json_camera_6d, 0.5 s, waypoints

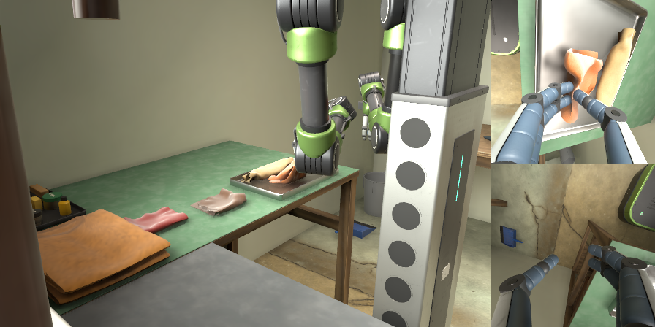R 495 -118 1724, 5 93 38, -36 37 -86, 44, tips 0 -31 146, 12 30 147, -12 30 146. L 195 -17 1506, -27 83 48, -74 -50 45, 0, tips 0 8 146, 12 -8 148, -12 -9 147. Base. Camera 534, -1 -95 -30
{"right": {"position": [0.495, -0.118, 1.724], "rotation": [0.931, 0.094, -0.354, -0.363, 0.367, -0.857], "gripper": 0.044, "thumb": [0.000, -0.031, 0.146], "index": [0.012, 0.030, 0.147], "middle": [-0.012, 0.030, 0.146]}, "left": {"position": [0.195, -0.017, 1.506], "rotation": [-0.617, 0.239, -0.750, -0.741, -0.499, 0.450], "gripper": 0.000, "thumb": [0.000, 0.008, 0.146], "index": [0.012, -0.008, 0.148], "middle": [-0.012, -0.009, 0.147]}, "base": [0.000, 0.000, 0.000]}

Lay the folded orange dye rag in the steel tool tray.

{"right": {"position": [0.495, -0.118, 1.724], "rotation": [0.931, 0.094, -0.354, -0.363, 0.367, -0.857], "gripper": 0.045, "thumb": [0.000, -0.032, 0.146], "index": [0.012, 0.031, 0.146], "middle": [-0.012, 0.030, 0.146]}, "left": {"position": [0.209, 0.020, 1.504], "rotation": [-0.617, 0.242, -0.749, -0.757, -0.441, 0.482], "gripper": 0.000, "thumb": [0.000, -0.011, 0.136], "index": [0.012, 0.009, 0.140], "middle": [-0.012, 0.008, 0.140]}, "base": [0.000, 0.000, 0.000]}
